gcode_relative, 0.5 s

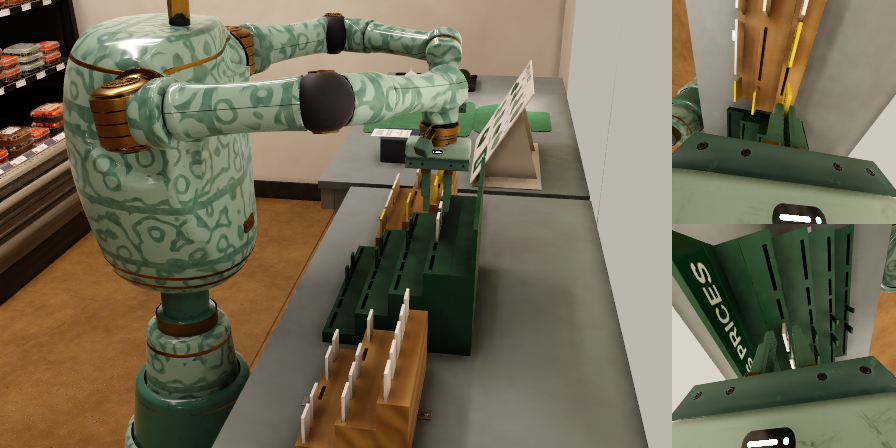R 506 -1 235, 0 0 -100, -100 0 0, 24. L 479 400 230, 0 0 -100, 100 1 0, 4. Base. Camera 610 -1361 778, -19 90 -39, 98 20 -1

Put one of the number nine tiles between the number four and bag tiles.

T1 G91 G1 X-6.0 Y-73.4 Z1.8
T2 G91 G1 X9.5 Y-108.4 Z25.1 A0.0 B0.0 C0.0 S0.0
